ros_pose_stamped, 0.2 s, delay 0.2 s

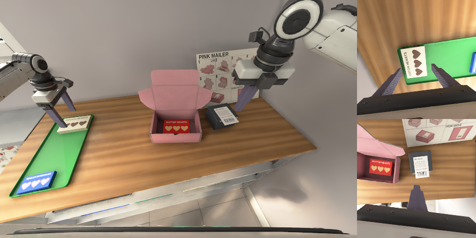R 472 -221 1062, 14 0 -99, 0 -100 0, 0. L 551 544 927, -4 17 -98, -98 -21 0, 102. Base. Head 0 48. Camera 148 -1 1355, 67 0 -74, 0 -100 0
right_pose: {position: {x: 0.4715, y: -0.2206, z: 1.0620}, orientation: {x: 0.998, y: 0.000, z: 0.068, w: 0.000}}
right_gripper: {position: 0.0000}
left_pose: {position: {x: 0.5506, y: 0.5445, z: 0.9266}, orientation: {x: -0.774, y: 0.627, z: 0.069, w: 0.053}}
left_gripper: {position: 0.1022}
base: {forward: 0.0000, left: 0.0000, turn_left: 0.000}
head: {pan: -0.001, tilt: 0.839}

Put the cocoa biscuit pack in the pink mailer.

left_pose: {position: {x: 0.5501, y: 0.5513, z: 0.8762}, orientation: {x: -0.776, y: 0.625, z: 0.070, w: 0.056}}
base: {forward: 0.0002, left: 0.0000, turn_left: 0.000}
head: {pan: -0.002, tilt: 0.837}
